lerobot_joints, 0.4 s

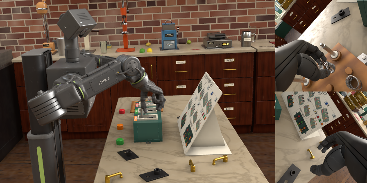R joints 67 96 -44 125 106 -71 1, 392 -331 1053, 0 0 -100, 85 52 0, 41, tips 13 12 105, 20 66 106, 5 66 105, -8 34 55, -18 32 50. L joints 82 109 -95 115 87 -41 1, 380 487 877, 0 0 -100, -99 10 0, 19, tips 13 -23 105, 21 -55 105, 5 -54 105, -9 -34 49, -18 -34 44. Torso joints 648. Base. Camera 393 -1601 1448, -4 97 -25, 100 3 -5
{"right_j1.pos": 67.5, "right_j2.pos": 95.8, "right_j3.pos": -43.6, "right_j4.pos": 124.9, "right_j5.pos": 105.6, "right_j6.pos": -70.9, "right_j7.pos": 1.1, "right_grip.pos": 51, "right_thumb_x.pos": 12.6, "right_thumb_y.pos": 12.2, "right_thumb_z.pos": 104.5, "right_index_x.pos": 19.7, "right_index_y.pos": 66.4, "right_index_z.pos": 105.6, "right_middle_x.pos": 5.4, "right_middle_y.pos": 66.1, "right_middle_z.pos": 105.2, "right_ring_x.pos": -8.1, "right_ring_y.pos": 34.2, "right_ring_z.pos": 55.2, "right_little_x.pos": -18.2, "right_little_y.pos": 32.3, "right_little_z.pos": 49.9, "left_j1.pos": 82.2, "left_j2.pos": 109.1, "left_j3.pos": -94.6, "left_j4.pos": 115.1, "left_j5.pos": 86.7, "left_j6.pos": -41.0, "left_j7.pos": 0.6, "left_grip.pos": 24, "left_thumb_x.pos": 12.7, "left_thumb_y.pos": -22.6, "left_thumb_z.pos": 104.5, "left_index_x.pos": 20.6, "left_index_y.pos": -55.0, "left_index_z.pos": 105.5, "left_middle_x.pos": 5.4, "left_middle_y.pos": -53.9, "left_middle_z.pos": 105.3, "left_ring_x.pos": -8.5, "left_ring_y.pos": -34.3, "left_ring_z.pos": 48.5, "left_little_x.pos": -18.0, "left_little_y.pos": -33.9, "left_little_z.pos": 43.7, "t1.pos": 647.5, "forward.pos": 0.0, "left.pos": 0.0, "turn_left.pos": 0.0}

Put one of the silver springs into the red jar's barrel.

{"right_j1.pos": 67.5, "right_j2.pos": 95.8, "right_j3.pos": -43.6, "right_j4.pos": 124.8, "right_j5.pos": 105.6, "right_j6.pos": -71.0, "right_j7.pos": 1.1, "right_grip.pos": 52, "right_thumb_x.pos": 12.7, "right_thumb_y.pos": 11.5, "right_thumb_z.pos": 104.5, "right_index_x.pos": 19.6, "right_index_y.pos": 66.5, "right_index_z.pos": 105.6, "right_middle_x.pos": 5.5, "right_middle_y.pos": 66.1, "right_middle_z.pos": 105.2, "right_ring_x.pos": -8.1, "right_ring_y.pos": 34.2, "right_ring_z.pos": 55.3, "right_little_x.pos": -17.9, "right_little_y.pos": 32.4, "right_little_z.pos": 49.3, "left_j1.pos": 87.0, "left_j2.pos": 106.1, "left_j3.pos": -87.6, "left_j4.pos": 121.9, "left_j5.pos": 99.9, "left_j6.pos": -53.3, "left_j7.pos": -16.2, "left_grip.pos": 5, "left_thumb_x.pos": 13.7, "left_thumb_y.pos": -35.1, "left_thumb_z.pos": 101.5, "left_index_x.pos": 19.1, "left_index_y.pos": -49.5, "left_index_z.pos": 104.5, "left_middle_x.pos": 5.4, "left_middle_y.pos": -47.9, "left_middle_z.pos": 103.3, "left_ring_x.pos": -8.4, "left_ring_y.pos": -35.3, "left_ring_z.pos": 47.6, "left_little_x.pos": -17.8, "left_little_y.pos": -34.4, "left_little_z.pos": 43.2, "t1.pos": 647.1, "forward.pos": 0.1, "left.pos": -0.2, "turn_left.pos": 0.0}
